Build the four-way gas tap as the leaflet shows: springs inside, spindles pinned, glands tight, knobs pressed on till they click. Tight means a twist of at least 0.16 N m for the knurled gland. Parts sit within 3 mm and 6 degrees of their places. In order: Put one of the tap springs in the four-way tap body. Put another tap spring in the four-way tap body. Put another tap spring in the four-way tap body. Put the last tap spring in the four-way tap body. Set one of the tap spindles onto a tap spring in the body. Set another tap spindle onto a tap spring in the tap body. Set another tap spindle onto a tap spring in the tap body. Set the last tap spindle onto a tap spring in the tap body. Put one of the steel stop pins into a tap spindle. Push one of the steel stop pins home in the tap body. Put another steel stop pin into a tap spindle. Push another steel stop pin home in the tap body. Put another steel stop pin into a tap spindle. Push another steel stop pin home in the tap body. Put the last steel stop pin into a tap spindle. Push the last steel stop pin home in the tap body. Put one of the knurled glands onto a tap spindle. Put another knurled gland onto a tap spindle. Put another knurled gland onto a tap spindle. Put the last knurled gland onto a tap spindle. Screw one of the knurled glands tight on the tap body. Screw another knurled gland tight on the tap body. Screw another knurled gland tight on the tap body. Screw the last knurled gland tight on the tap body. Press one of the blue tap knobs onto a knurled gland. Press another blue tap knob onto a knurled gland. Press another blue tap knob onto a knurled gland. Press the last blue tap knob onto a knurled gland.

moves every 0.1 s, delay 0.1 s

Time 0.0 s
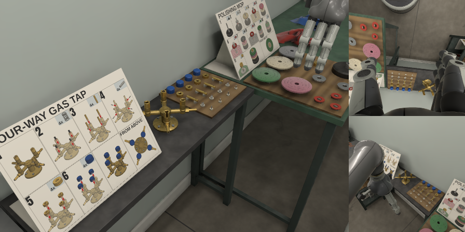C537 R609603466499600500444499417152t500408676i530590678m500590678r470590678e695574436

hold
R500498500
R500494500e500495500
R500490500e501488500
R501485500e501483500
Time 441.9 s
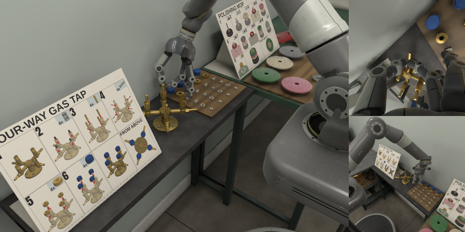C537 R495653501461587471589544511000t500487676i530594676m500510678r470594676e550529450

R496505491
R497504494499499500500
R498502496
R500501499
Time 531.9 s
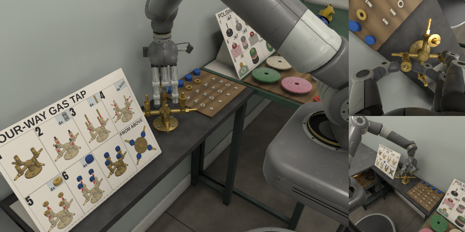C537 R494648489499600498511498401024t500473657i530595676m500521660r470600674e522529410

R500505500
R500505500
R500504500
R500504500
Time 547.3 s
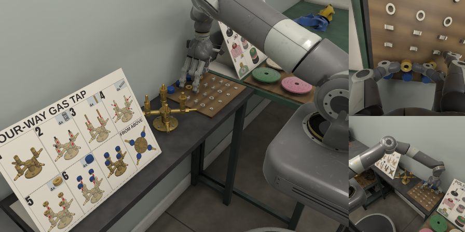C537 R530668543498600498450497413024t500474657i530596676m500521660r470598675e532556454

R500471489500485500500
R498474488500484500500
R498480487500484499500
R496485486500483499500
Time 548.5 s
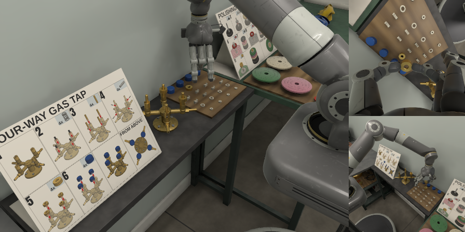C537 R525645524499600497522497403024t500474657i530595676m500521660r470595676e531534435

R494488484500484500500
R494489485500484500500
R493488485500484500500
R492489484499484500500
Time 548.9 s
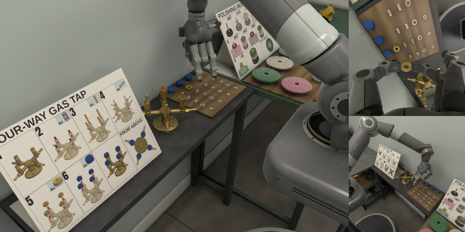C537 R522640517500600498546498411024t500474657i530595676m500521660r470595676e532528429

R492491483499484499500
R490492484500484500500
R488493483500484500500
R487494482499484500500
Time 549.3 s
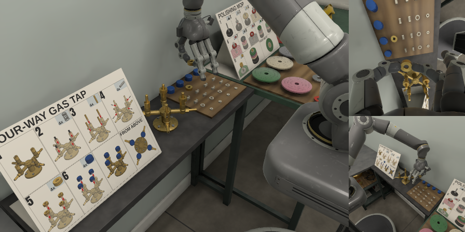C537 R518636510501600498567498426024t500474657i530595676m500521660r470595676e533523423

R485496482499484500500
R484497481500484500500
R483498480500484500500
R482497480500484500500
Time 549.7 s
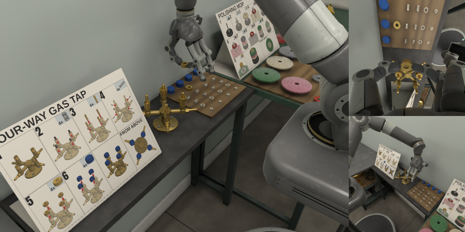C537 R511634501501600498584498446024t500474657i530595676m500521660r470595676e534520417

R482498480500484500500
R482498480500484500500
R482498481500484500500
R482498480499484500500
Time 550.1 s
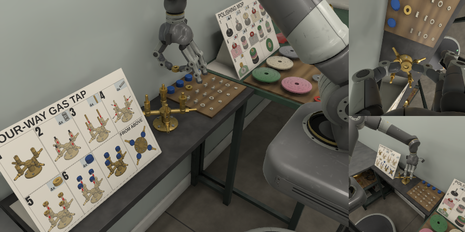C537 R503633492502600498595498469024t500474657i530595676m500521660r470595676e534518411

R482499480499485500500
R480499480500486501500
R477500480500487501500
R474500480500488500500
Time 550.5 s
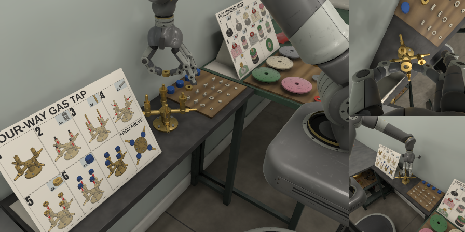C537 R494633483502600498600498491024t500474657i530595676m500521660r470595676e534517407

R474500481500489500500
R477501482500491500500
R482500486500493500500
R486500490500495501500
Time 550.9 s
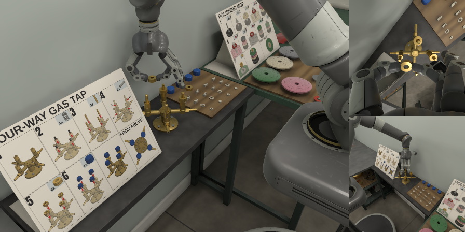C537 R483633475502600499600498507024t500474657i530595676m500521660r470595676e532518404

R492500494499497501500
R497500498
R500500500500500500500
hold
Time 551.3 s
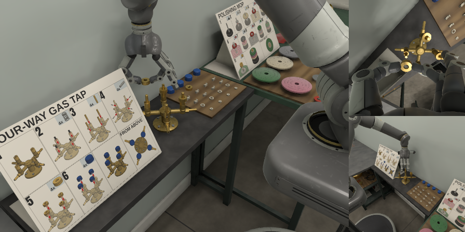C537 R480633473502600498599498511024t500474657i530595676m500521660r470595676e531518403

hold
hold
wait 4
R500503500
R500507500
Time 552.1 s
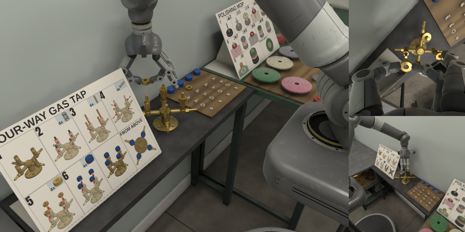C537 R480633473502600499599498511024t500474657i530595676m500521660r470595676e531518403

R500511500
R501514499
R501515499501500500500
R500514499
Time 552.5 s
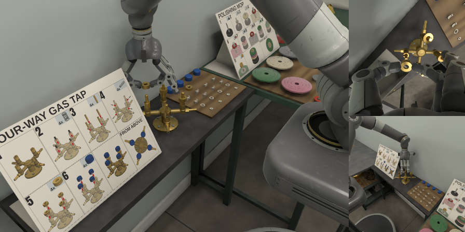C537 R481639473502600499599498511024t500474657i530595676m500521660r470595676e529520404

R500512499
R501511500
R501508500
R500505499
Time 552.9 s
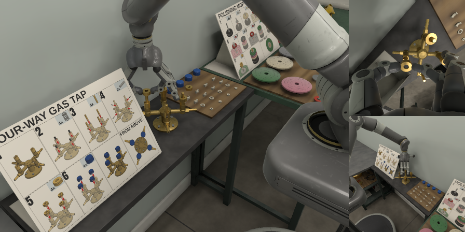C537 R481644473502600499599498511024t500474657i530595676m500521660r470595676e527522404

R500503499
R500501500
hold
hold
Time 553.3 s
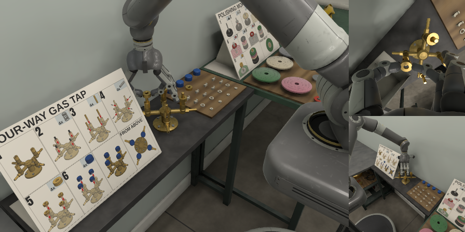C537 R481645473502600499599498511024t500474657i530595676m500521660r470595676e527523404

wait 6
R500501500
R500502501
R500503501
R499503500
R499502500
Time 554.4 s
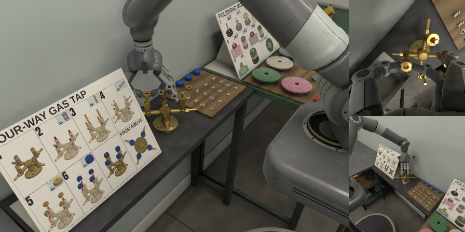C537 R481647473502600499599498511024t500474657i530595676m500521660r470595676e526523405

R500502500
R500503500
R500504500
R500505500
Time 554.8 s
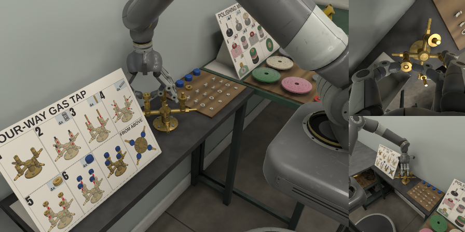C537 R480648473502600499599498511024t500474657i530595676m500521660r470595676e526524405

R501505500
R501505500
R500505500
R500504500
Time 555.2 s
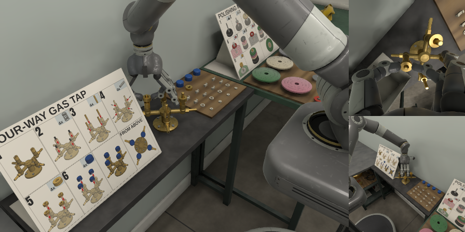C537 R480650473502600499599498511024t500474657i530595676m500521660r470595676e525525405

R500502500
R500502500
R500502500
R500502500
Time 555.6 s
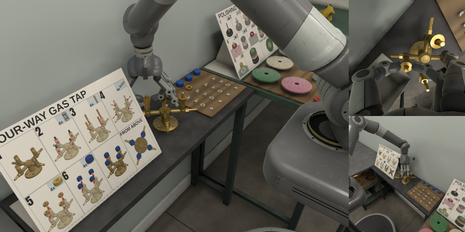C537 R480652473502600499599498511024t500474657i530595676m500521660r470595676e524526406

hold
R500502500
R501502500
R501502500
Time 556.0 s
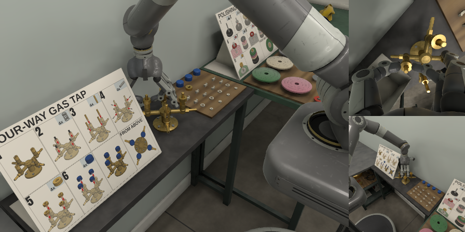C537 R480653473502600499599498511024t500474657i530595676m500521660r470595676e524526406

R500500500
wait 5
Rm500494498
Rt500501499m500498499
Rt500499500m500501500
R501499501t500498500m500502500
Rt500497500m500503500
Rt500496500m500504500
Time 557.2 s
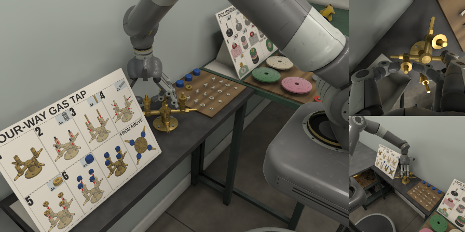C537 R480652473502600499599498511027t500472657i530595676m500523660r470595676e524526406

R500500500t500495501i500514493m500505500r500513493
Rt500497500i500520489m500504500r500517491
Rt500499500i500520488r500517490
R500498500t500501500i500515489r500515489
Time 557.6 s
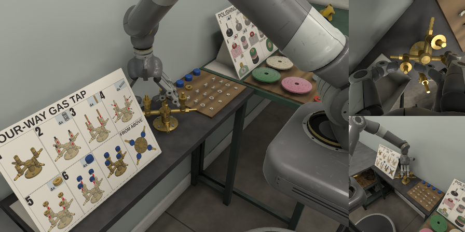C537 R480652473502600499599498511036t500468658i530609669m500527660r470608670e524526406

R500490499i500512491r500511491
R500481499r500511491
R501472500500501500500i500505496
R503467502500502500500i500502498
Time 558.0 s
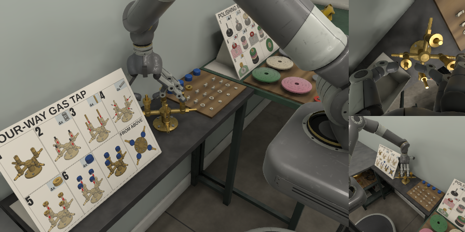C537 R480646473502600499599498511036t500469658i530623658m500528660r470621659e527522404

R510474507500507499500r500502498
R517485513500512499500
R521493517500514500500
R523496519500516500500
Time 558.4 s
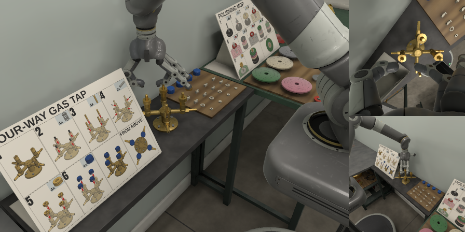C537 R486637476502600500600498498036t500469658i530624657m500528660r470624657e531518404

R523497518500517500500
R521498517500517499500
R519499516500516499500
R518500516500516500500
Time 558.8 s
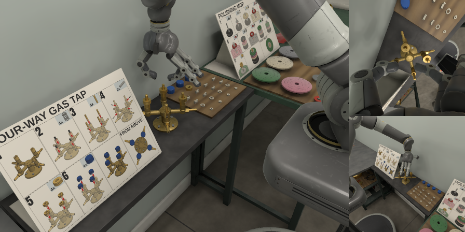C537 R496635484502600499596498472036t500469658i530624657m500528660r470624657e532518407

R514501515500516500500
R512501515500517500500
R510502515500517500500
R510502514500516500500
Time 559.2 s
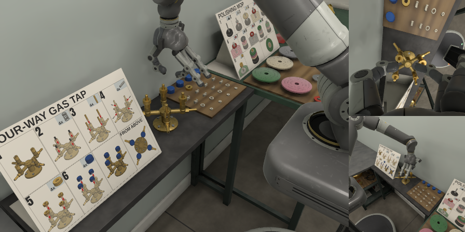C537 R502636491502600498585498448036t500469658i530624657m500528660r470624657e531520411

R510502515500516500500
R510502515500516500500
R511502515500516500500
R510502514500516500500
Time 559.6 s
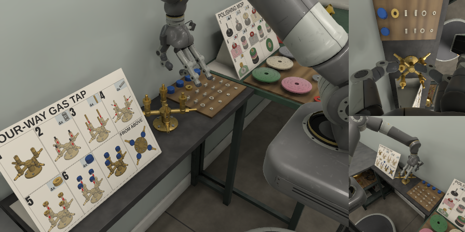C537 R506637498501600498569497428036t500469658i530624657m500528660r470624657e530523415

R510502514500516500500
R510502515500517500500
R510502515500517500500
R510501514500516500500
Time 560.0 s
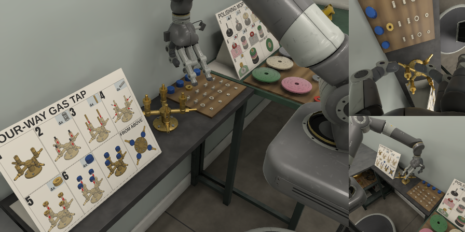C537 R511638504501600497548497412036t500469658i530624657m500528660r470624657e529526420

R510501513500516500500
R510502513500516500500
R509503514500516500500
R508505514500516500500
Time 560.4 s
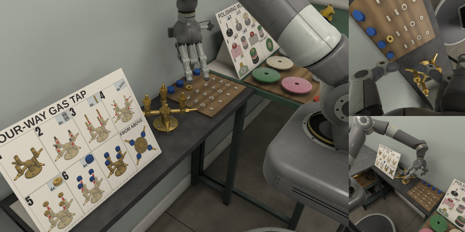C537 R515638510500600497524497403036t500469658i530624657m500528660r470624657e528529424

R507507513500517500500
R505508513500517500500
R505509513500516500500
R504511513500516500500
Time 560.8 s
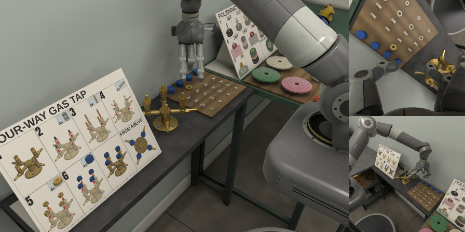C537 R518642516499600497498497400036t500469658i530624657m500528660r470624657e527533429

R502512513501516500500
R501513512501516500500
R501513512500516500500
R502513513500517500500
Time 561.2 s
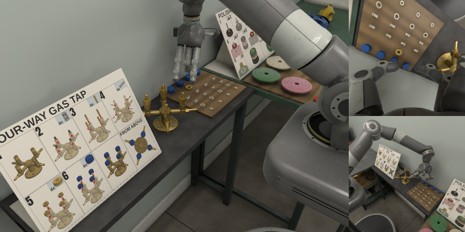C537 R519647522499600497473497404036t500469658i530624657m500528660r470624657e526539435

R501513513501516500500
R501514511501515500500
R500520509500513501500
R499526507500509501500
